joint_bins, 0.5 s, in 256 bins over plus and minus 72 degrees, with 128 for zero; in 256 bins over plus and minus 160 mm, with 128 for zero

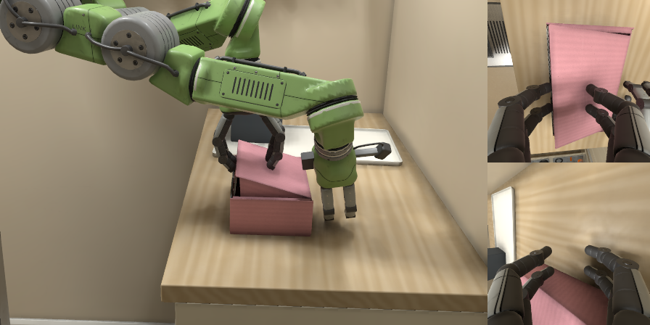R joints 17 36 32 16 70 -104 101, 667 -219 41, 17 58 -80, 7 -81 -58, 50, tips 18 -33 147, 18 33 146, -18 33 146, -18 -32 146. L joints -43 36 22 50 44 -131 -92, 515 -191 95, 10 -1 -100, 99 -4 10, 51, tips 18 34 147, 18 -33 146, -18 -33 146, -18 36 146. Torso joints 711. Base. Camera 476 -1289 481, 2 94 -34, 100 -2 3

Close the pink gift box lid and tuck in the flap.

128 128 129 128 128 128 128 101 128 128 128 128 128 128 128 128 128 128 128 128 134 158 107 97 135 137 119 96 128 128 128 128 127 129 128 127 128 128 126 128 128 128 128 128
